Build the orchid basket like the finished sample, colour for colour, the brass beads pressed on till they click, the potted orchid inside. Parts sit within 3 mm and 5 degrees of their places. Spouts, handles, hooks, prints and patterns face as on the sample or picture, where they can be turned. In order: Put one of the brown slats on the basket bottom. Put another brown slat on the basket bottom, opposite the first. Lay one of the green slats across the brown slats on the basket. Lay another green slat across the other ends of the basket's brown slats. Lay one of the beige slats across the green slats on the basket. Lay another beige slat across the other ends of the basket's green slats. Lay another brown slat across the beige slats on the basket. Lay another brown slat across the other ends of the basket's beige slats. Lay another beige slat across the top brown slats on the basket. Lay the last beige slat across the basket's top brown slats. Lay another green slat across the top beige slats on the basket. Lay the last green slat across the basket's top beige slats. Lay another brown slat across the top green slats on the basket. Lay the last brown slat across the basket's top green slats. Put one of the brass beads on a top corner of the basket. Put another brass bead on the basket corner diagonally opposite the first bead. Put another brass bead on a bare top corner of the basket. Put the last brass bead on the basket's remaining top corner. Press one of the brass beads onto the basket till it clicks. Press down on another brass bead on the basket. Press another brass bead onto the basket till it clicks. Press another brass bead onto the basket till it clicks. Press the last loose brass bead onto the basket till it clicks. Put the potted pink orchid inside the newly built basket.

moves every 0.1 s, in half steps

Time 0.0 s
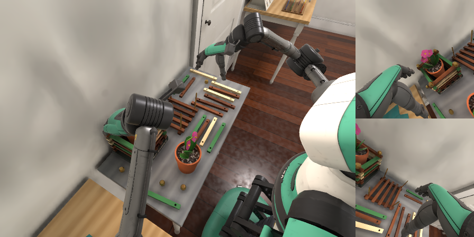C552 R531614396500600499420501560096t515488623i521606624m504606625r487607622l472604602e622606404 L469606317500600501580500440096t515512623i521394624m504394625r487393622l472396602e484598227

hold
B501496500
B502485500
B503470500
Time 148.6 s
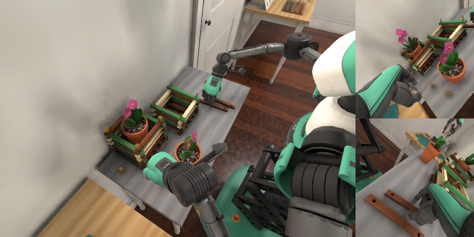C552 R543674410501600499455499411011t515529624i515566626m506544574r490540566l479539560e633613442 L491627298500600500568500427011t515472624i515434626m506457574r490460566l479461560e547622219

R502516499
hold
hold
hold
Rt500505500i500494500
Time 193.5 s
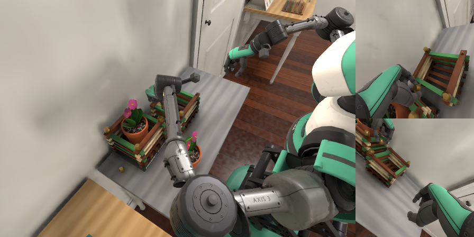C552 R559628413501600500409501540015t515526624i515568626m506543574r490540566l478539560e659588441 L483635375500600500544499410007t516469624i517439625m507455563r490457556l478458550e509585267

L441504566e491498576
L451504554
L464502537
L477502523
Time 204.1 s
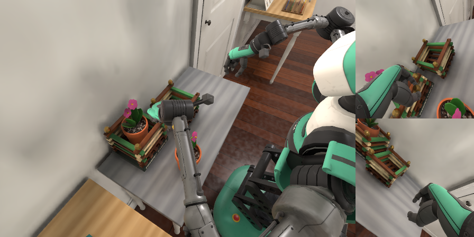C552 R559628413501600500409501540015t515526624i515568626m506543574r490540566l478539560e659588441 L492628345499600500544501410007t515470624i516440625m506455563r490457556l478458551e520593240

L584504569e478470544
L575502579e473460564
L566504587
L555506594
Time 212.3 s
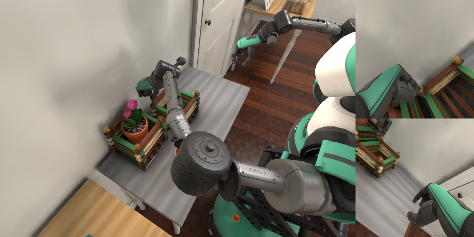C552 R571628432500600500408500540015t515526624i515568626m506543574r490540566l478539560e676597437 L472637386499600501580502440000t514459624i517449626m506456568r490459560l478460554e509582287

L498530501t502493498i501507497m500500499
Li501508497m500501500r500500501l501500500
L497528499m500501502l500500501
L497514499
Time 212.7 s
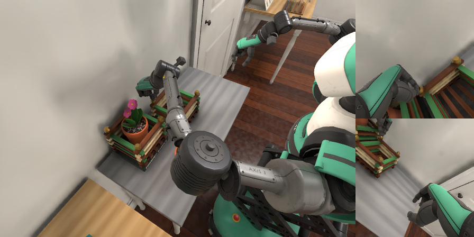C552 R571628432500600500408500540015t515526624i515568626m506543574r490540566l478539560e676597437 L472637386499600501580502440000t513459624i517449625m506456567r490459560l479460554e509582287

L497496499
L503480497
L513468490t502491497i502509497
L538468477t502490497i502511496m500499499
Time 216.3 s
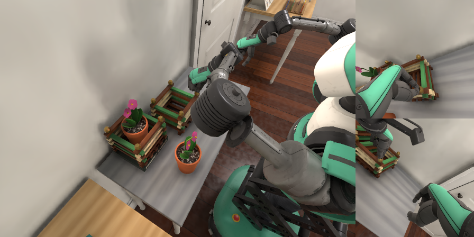C552 R571628432500600500408500540015t515526624i515568626m506543574r490540566l478539560e676597437 L520638398499600501598501482000t513460624i517449625m506456572r490459564l478460557e520572313

Lm500500498r500500498
L496520500i501510496
L496512500l501500499
L496496500
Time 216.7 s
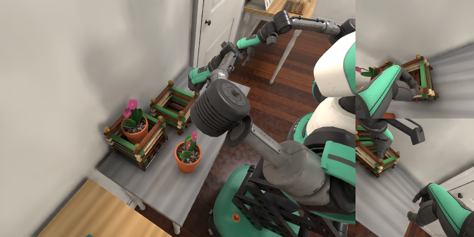C552 R571628432500600500408501540015t515526624i515568626m506543574r490540566l478539560e676597437 L520638399500600501598501482000t513459624i517449625m506456570r490459562l478460557e520572313

L497478497m500500499e503486492
L497464497i501507498e506482493
L499460498t503489497i501508497r500499499l500500499e508480492
L502476499t503488496i502510496m500500499
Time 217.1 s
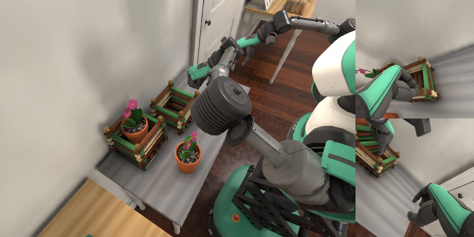C552 R571628432501600500408501540015t515526624i515568626m506543574r490540566l478539560e676597437 L520632398500600500598500482000t513459624i517449625m506456569r490459562l479460556e521569312

Lt503487496i502512496m500500498r500499498l500500499
Lt503486495i502513495l500499499
Lt504485495i502514495m500500498r500500498l500499498
Lt504485495m500500498r500500498
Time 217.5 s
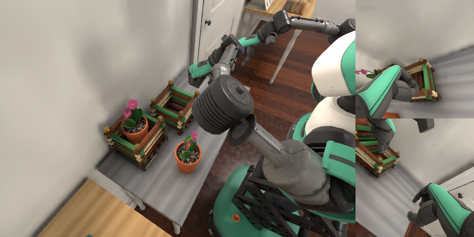C552 R571628432501600500408501540015t515526624i515568626m506543574r490540566l478539560e676597437 L520631398500600500598500482000t512458624i517449625m506456567r490458560l478460555e521569312

Lt503494498i501505498m500500497r500499497l500499498
Lt503499500i500498501m500500501r500500501l501500501
Lm500500504r500501504l501501503
Lt502498499m500500506r500501506l501502505
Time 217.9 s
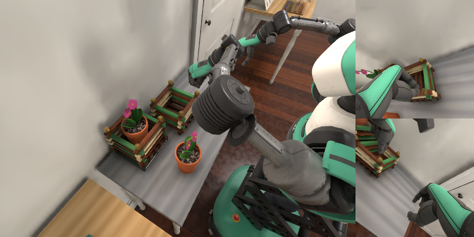C552 R571628432501600500408501540015t515526624i515568626m506543574r490540566l478539560e676597437 L520631398500600500598500482000t513460625i517449625m507456567r490459560l479459554e521569312

Lt502495498i501502499m500500505r500501504
Lt502494498i501503499m500500502
Lr500500499l500500499
Lt502498499i500498500r499500500l500499500
Lm500500501r500500501l500500501
Lm500500502r500500502
Lt501496499i500499500
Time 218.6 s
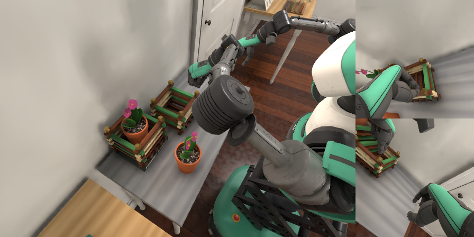C552 R571628432501600500408501540015t515526624i515568626m506543574r490540566l478539560e676597437 L520631398500600500598500482000t513461624i518450625m506456573r490459565l479461558e521569312

Lt501495499
Li500499500m500500499
Lt502496499m500500499
Li500498500
Lm500500501
Lt501497499
hold
hold
Lt501496499
hold
hold
hold
Lt501497499
hold
hold
Lt501496499
Lm500500499
Lr500500499
hold
Lt501497499
hold
hold
hold
Lt501496499l500500499
hold
hold
Li500498500
hold
Lt501497499
hold
hold
hold
Lt501496499m500500499
hold
hold
hold
Lt501497499
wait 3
Lt501496499r500500499
hold
hold
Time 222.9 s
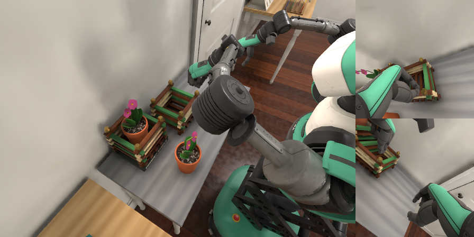C552 R571628432501600500408501540015t515526624i515568626m506543574r490540566l478539560e676597437 L520631398500600500598500482000t513461624i518451625m507456571r490460563l479461557e521569312

hold
hold
Lt501497499
hold
hold
hold
Lm500500499l501500499
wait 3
L488496497
L471494493
L442496486
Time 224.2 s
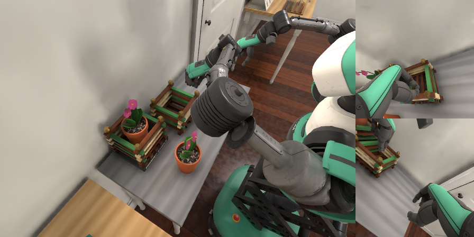C552 R571628432501600500408501540015t515526624i515568626m506543574r490540566l478539560e676597437 L516630397500600500598500482000t513461624i518451625m507456570r490460563l479461557e521569311

L417498479
L399500473
L392502472e477512457
L390504471e480514463
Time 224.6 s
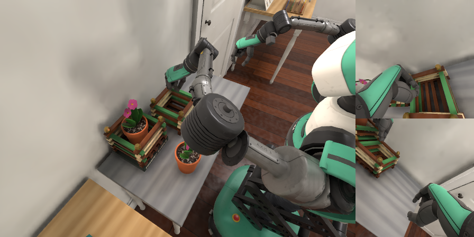C552 R571628432501600500408501540015t515526624i515568626m506543574r490540566l478539560e676597437 L495631392500600500598500482000t513461624i518451625m507456570r490460563l479461557e516572302

L392504472e482516468
L399510473e484520472
L413514479e487520480
L440520487
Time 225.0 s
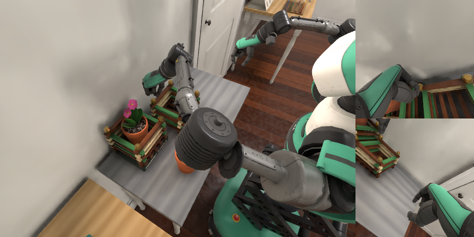C552 R571628432501600500408501540015t515526624i515568626m506543574r490540566l478539560e676597437 L475633386500600500598500482000t513461624i518451625m507456570r490460563l479461557e512576297

L469526494
L489530496
L499530498
L502528499
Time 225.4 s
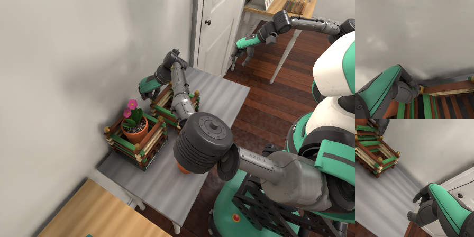C552 R571628432500600500408501540015t515526624i515568626m506543574r490540566l478539560e676597437 L472638386499600501598501482000t513461624i518451625m507456570r490460563l479461557e511579296

L502532499t502491497i501505497
L502534499m500500499r500500499
Lt503490497i501506497l500499499
L503524501t502489498
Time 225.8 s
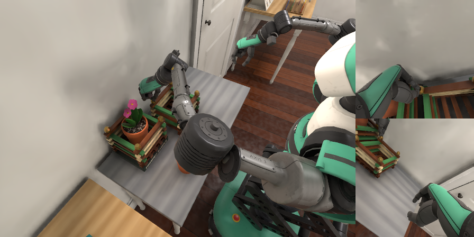C552 R571628432500600500408500540015t515526624i515568626m506543574r490540566l478539560e676597437 L472638386498600502598502482000t513462624i519452624m507456570r490460562l479460556e511579296

L504514500r500499499
L504498500i500506497
L503482501t503489497e506486498
L503466501e508480503
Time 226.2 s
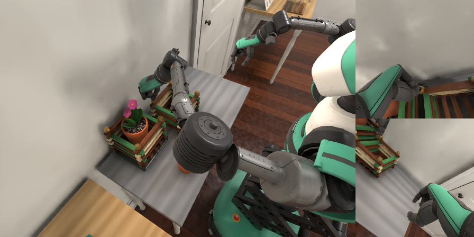C552 R571628432501600499408501540015t515526624i515568626m506543574r490540566l478539560e676597437 L472636386500600501598500482000t512461625i519453624m507456570r490459561l479460556e511579296

L503454501t503497499i498496501m500500501r500500501l500501501
L502470499t503496500m500500502r500501503l500501502
L500486500i498497501m500500503l500501503
Lm500500503r500501503
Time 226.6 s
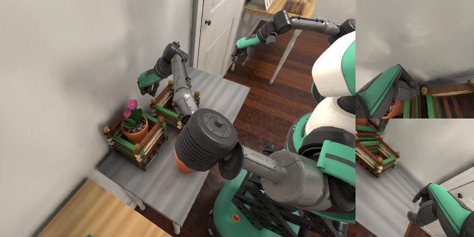C552 R571628432501600500408501540015t515526624i515568626m506543574r490540566l478539560e676597437 L472631386500600500598500482000t512460625i517449625m507456572r490460564l478461558e512576296

hold
Lt503488496i501510497m499500500r499500500l501500500
Lt503493498i501505498m500500497r500500497l501500497
Lt503495499i501504499l500499498
Lt503495498r500499498
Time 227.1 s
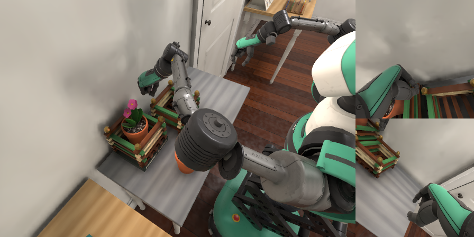C552 R571628432501600500408501540015t515526624i515568626m506543574r490540566l478539560e676597437 L472631386500600500598500482000t513458625i517448626m506456570r490460563l479460557e512576296

Lm500500499
Lt502496499i500504499
Lt503496499i501504499
hold
Li501503499
Lt502496498
Li500502499
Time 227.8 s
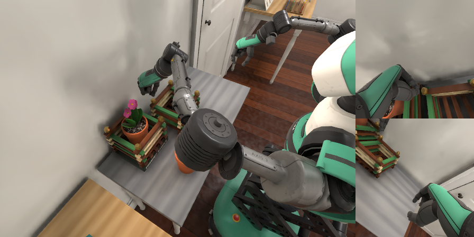C552 R571628432501600500408501540015t515526624i515568626m506543574r490540566l478539560e676597437 L472631386500600500598500482000t513460625i518450625m506456570r490459562l478460557e512576296

Lt502498499i500498500m500500502r500500501l501501501
Lt502498499m500500503r500500502
Ll500501502
Lm500500502r500500502
Lt502496499i500499500l500500501
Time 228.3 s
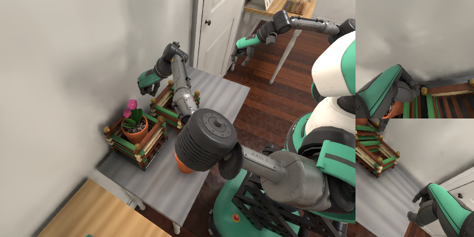C552 R571628432501600500408501540015t515526624i515568626m506543574r490540566l478539560e676597437 L472631386500600500598500482000t513461624i518451625m506456573r490459565l478461559e512576296

hold
Lm500500499
Lr500500499
Li500498500l500500499
hold
hold
Lt501496499
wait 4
Li500497501
hold
Li500498500
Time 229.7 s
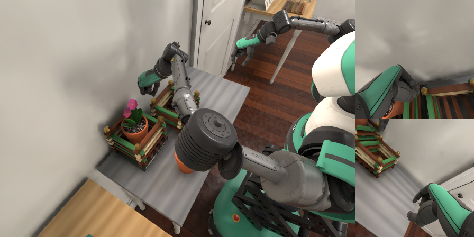C552 R571628432501600500408501540015t515526624i515568626m506543574r490540566l478539560e676597437 L472631386500600500598500482000t513460624i518449626m506456572r490459564l478461558e512576296

Lt501495498i500502499m500500499r500500499
Ri500501500 Lm500500498r500500498l501499498
Rt499494501i500508501m499500506 Lt502498499i500498500
Rt499482502i502520502m499508527 Lt502497499i500498500r500500499l501500499
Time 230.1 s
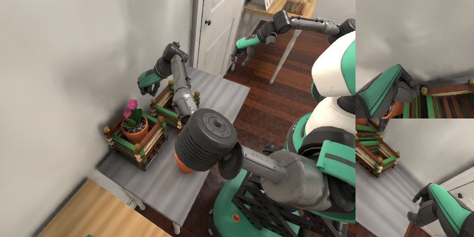C552 R571628432501600500408501540015t515526624i516569626m506543574r490540566l478539560e676597437 L472631386500600500598500482000t513461624i518451625m506456571r490459563l479461557e512576296

Rt500470500i505530500m498533545 Lt502496499
Rt500469498i506525499m501556543 Li500499500
Rt501478497i504518497m501551524
Ri504509498m501534506 Li500498500
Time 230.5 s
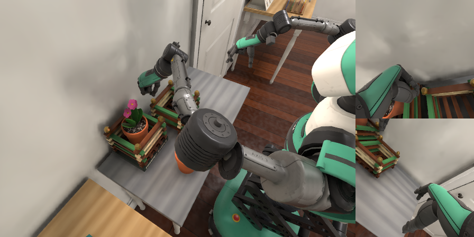C552 R571628432501600500408501540090t515491624i521602626m506592626r490540566l478539560e676597437 L472631386500600500598500482000t513461624i518451625m506456571r490459562l479461557e512576296

Rm501515499 Li500498500
Li500498500
Lt501496499
hold
hold
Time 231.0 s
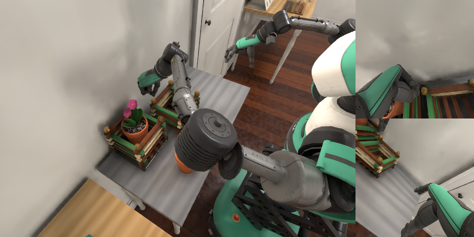C552 R571628432501600500408501540096t515488623i524604625m507607625r490540566l478539560e676597437 L472631386500600500598500482000t513461624i519451625m506456571r490460562l479461557e512576296

hold
Lt501497498
hold
Li500498500
Lt501495499i500499500m500500499
R498500494 L502496495r500499499l500499499
R490502482 L505486487m500500498
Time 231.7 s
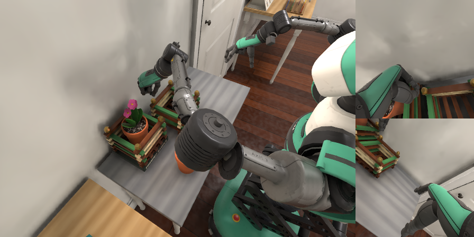C552 R571628432501600499408501540096t515488623i524604625m507607625r490540566l478539560e676597437 L472631385500600500598500482000t513461624i519451625m506456570r490459562l479461556e512576296

R480504463498502501500 L511478469500502500500r500499498
R467504442496504502500e462474512 L520478446500508500500t501496499i500498500l500500499
R458506427493508503500 L528482423500514500500
R451508416489512505500 L532490408499520498500
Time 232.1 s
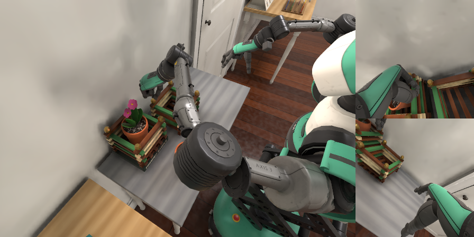C552 R564629421499600497410501543096t515488623i524604625m507607625r490540566l478539560e668592439 L476626375499600501597501477000t513461624i519451625m506456568r490458561l479460555e512574284

R450512413485516506500 L536498400499524498500i500498500r500500501
R449510411484518509500e421468510 L537500399499524498500e511522378
R449508411484518509500 L536500400499524498500m500500501l500500501e520530378
R451508410484516509500 L533500399499526498500t501497498e526546382
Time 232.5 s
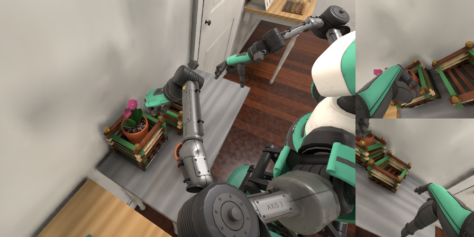C552 R554632402494599487416502554096t515488623i524604625m507607625r490540566l478539560e651586441 L484626355499600501592501461000t512461624i519451625m506456569r490459561l479460555e514579258

R449510411484518509500 L530500398499526498500i500497500e534558386
R449510411485518511500 L525502396499526498500t501496498i500498500
R449510411485518511500 L521502396497526499500m500500499r500500499l501500499
R452510412485518511500 L515502393497524499500
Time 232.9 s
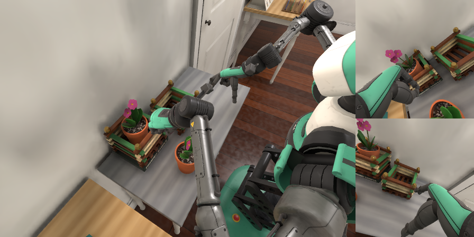C552 R545634385486597479422503562096t515488623i524604625m507607625r490540566l478539560e631581439 L489626336499600501584501446000t512461623i519451625m506456569r490458562l478460556e523593235

R452510412486518513500 L509502394499524498500
R451512410486518513500e402490459 L503502394499526498500
R449510411486518513500 L499502396497524499500
R449510411488518514500 L498502403497518499500e561578470
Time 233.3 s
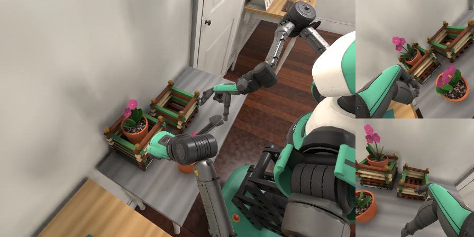C552 R533636363474592471432504573096t515488623i524604625m507607625r490540566l478539560e610580430 L492627311499600500572501431000t512461623i519451625m506456568r490459561l479460555e538612221

R452510412488518514500 L499500420500512500500e552562480
R452510412488516514500 L497500442e537540489
R452510414490514513500 L498500464
R455508419493512509500 L499500483
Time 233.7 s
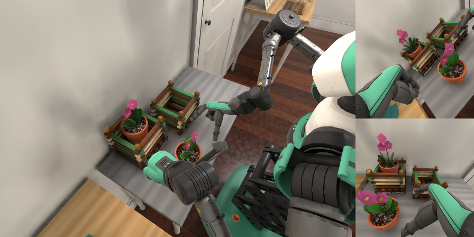C552 R522638344462587468441504580096t515488623i524604625m507607625r490540566l478539560e592582415 L491627298499600501569501427000t512461623i519451625m506456568r490459561l479460555e547622218

R462508431494508507500e449508437
R472506451e468506455
R484502472e479518476 L501498502
R495500489
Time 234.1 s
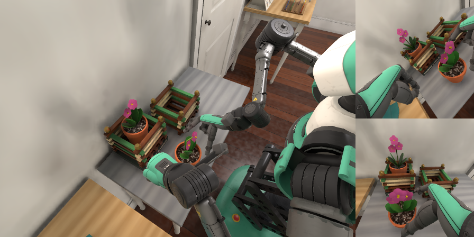C552 R516639333459585468444504582096t515488623i524604625m507607625r490540566l478539560e584584405 L491627297499600500569501427000t512461623i519451625m506456568r490459561l479460555e547622218

hold
L498496501500502500500
hold
hold
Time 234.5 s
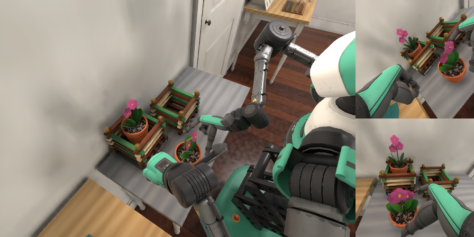C552 R516640333459585467443504582096t515488623i524604625m507607625r490540566l478539560e583585405 L491627297500600500568501427000t512461623i519451625m506456568r490459561l479460555e547622219

R500500500
hold
hold
R500500500 L500500500
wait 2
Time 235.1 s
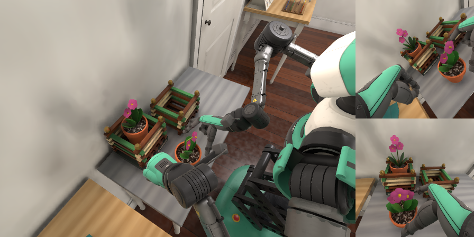C552 R516640333459585467443504582096t515488623i524604625m507607625r490540566l478539560e583585405 L491627297500600500568501427000t512461623i519451625m506456568r490459561l479460555e547622219

R494514496e491524495
R485530489500502500500e483548490
R480544484e478568485
R480548483e480574484 Li500497500
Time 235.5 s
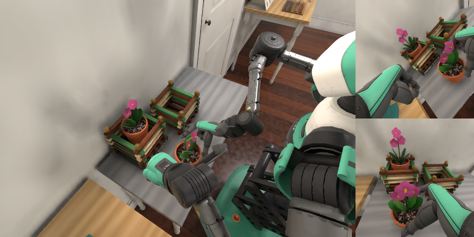C552 R513647330459585468444504583096t515488623i524604625m507607625r490540566l478539560e580594403 L491627297500600500568500427000t512461623i519451625m506456568r490459561l479460555e547622218

R481540486e487560486
R487528490e493540490 L501498502i500497500
R496514495e498520494 Li500498500
hold
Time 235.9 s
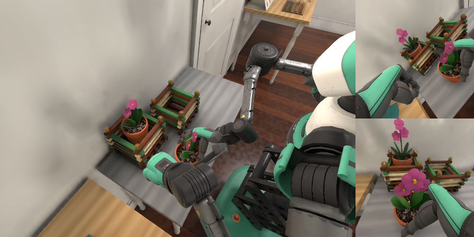C552 R511652329458585468444504583096t515488623i524605625m507607625r490540566l478539560e579603401 L491627298500600500568501427000t512461623i519451625m506456568r490459561l479460555e547622218

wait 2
Rt500505501i500499500m500494500
Rt500511501m500488500
Rt500513501m500488500
Rt500502501m500488500
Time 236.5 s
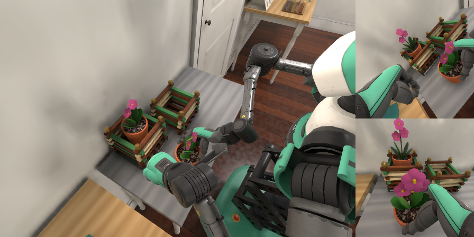C552 R511652329458585468444504583094t515492624i524603625m507599625r490540566l478539560e579603401 L491627298500600500568501427000t512461623i519451625m506456568r490459561l479460555e547622218

Rt500508502i499497501m500499500
Rt501519503i499493502m500495501r500500498l501501498
Rt501532502i499491502m500492500r500500497
R498500501t501531502i499489503m500489500l501501497 Lt501497499
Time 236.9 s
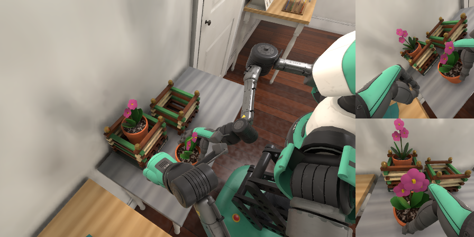C552 R511652328458585468444504583091t515493624i524602625m507597625r490540564l479540558e579603401 L491627298499600500568501427000t512461623i519451625m506456568r490459561l479460555e547622218

Rr500500497
Rr500500497l501500498
Rt501528502m499488500l500500498
Rr500500497l500500498
Lt501496499
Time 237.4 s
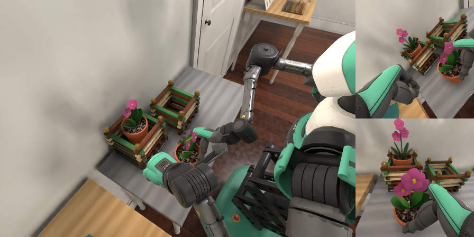C552 R511652328458585468444504583090t515494624i523602626m506597625r490540560l479540554e579603401 L491627298500600500568501427000t512461623i519451625m506456568r490459561l479460555e547622218

Ri500488503m500488500r500501497l500501498
R501494502
R501482502e501504502
R498462501r500501498l500501498e501500502
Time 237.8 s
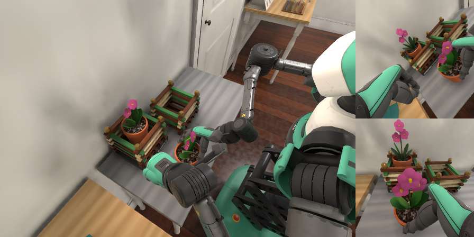C552 R511650329459585468444504583090t514494624i524602626m506598625r490541558l478541553e579603401 L491627298500600500568500427000t512461623i519451625m506456568r490459561l479460555e547622218

R501442502e501486502
R501422508e504470505
R499412518500502500500t503528502r500501499e508448509
R496410530e517422514
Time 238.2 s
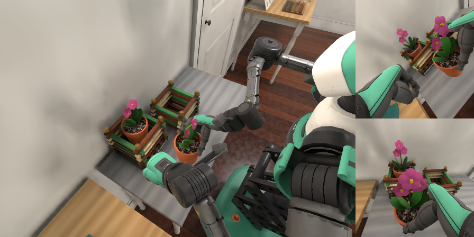C552 R510634331458585468445504583090t514494624i524602626m506598625r490542556l478542551e580597402 L491627298500600500568501427000t512461623i519451625m506456568r490459561l479460555e547622218

R494416542500502500500e527418521
R492420553e532438530 Li500497500
R491432565500504500500e533464536 Li500497500
R490442574 Li500497500
